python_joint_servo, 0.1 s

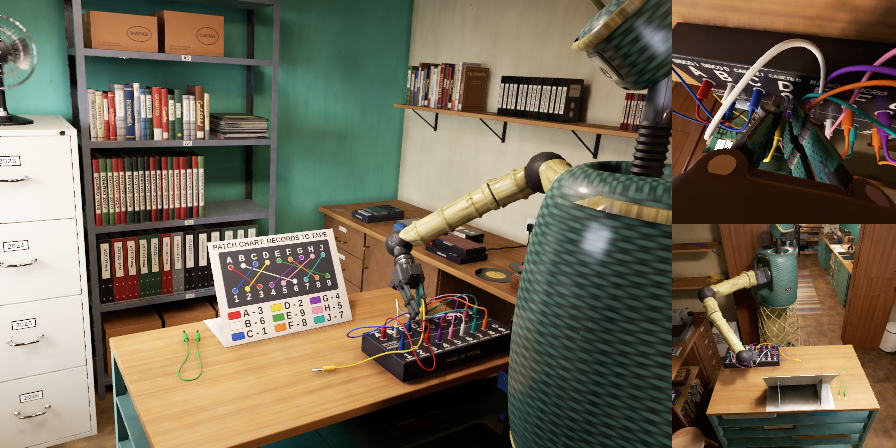R joints 108 64 38 87 -38 -88 -137, 575 -488 924, -57 51 -64, -66 -75 -1, 12. Torso joints 748. Camera 12 919 1575, 50 -82 -26, -85 -53 5
arm.servo_j([1.876, 1.115, 0.665, 1.516, -0.664, -1.541, -2.390])
arm.gripper.move(0.012)
torso.move(0.748)

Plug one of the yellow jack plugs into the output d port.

arm.servo_j([1.874, 1.116, 0.663, 1.520, -0.664, -1.536, -2.390])
arm.gripper.move(0.000)
